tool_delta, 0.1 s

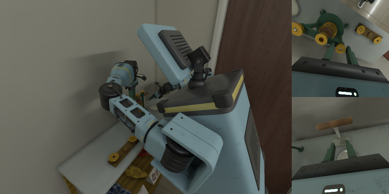R 31 528 1095, -67 64 37, 49 0 87, 33. L -101 374 803, -1 100 0, -32 0 -95, 36. Base. Camera 636, -1 43 90, 100 3 0

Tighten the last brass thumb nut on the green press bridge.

L500500500501500444500 B500500500
